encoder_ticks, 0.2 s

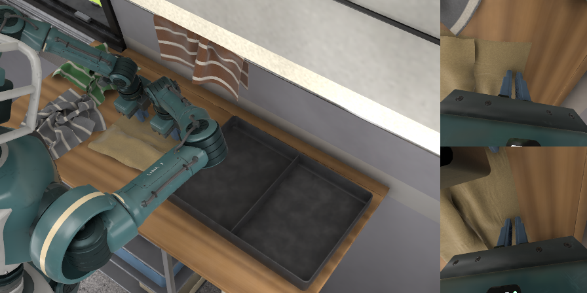R joints 92 10 -114 76 86 -63 -20, 541 -19 16, 21 0 -98, 98 -1 21, 8. L joints 97 22 -120 87 86 -58 -23, 534 103 16, 21 0 -98, 98 -1 21, 9. Torso joints 379. Base. Camera -255 -763 1290, 51 38 -78, 60 -80 0
3100,2158,752,2914,3031,1332,1822,8,3151,2299,687,3035,3030,1384,1781,9,379,0,0,2048

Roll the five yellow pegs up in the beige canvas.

3096,2158,752,2905,3032,1333,1813,9,3144,2289,691,3013,3035,1383,1768,9,379,0,0,2048
